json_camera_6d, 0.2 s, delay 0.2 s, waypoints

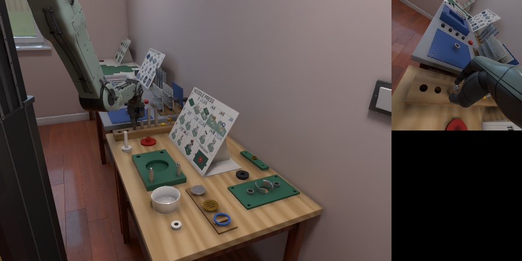R -323 -38 1464, -3 91 41, -5 -41 91, 16, tips 20 32 149, 20 81 150, 8 53 89, -13 48 80. Base. Camera 1397, 3 -91 -40
{"arm": {"position": [-0.323, -0.038, 1.464], "rotation": [-0.998, -0.009, -0.054, -0.046, -0.409, 0.911], "gripper": 0.016, "thumb": [0.020, 0.032, 0.149], "index": [0.020, 0.081, 0.150], "middle": [0.008, 0.053, 0.089], "ring": [-0.013, 0.048, 0.080]}, "base": [0.000, 0.000, 0.000]}

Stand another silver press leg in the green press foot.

{"arm": {"position": [-0.324, -0.039, 1.464], "rotation": [-0.998, 0.001, -0.059, -0.054, -0.401, 0.915], "gripper": 0.007, "thumb": [0.020, 0.037, 0.149], "index": [0.022, 0.074, 0.150], "middle": [0.008, 0.052, 0.089], "ring": [-0.013, 0.048, 0.080]}, "base": [0.000, 0.000, 0.000]}
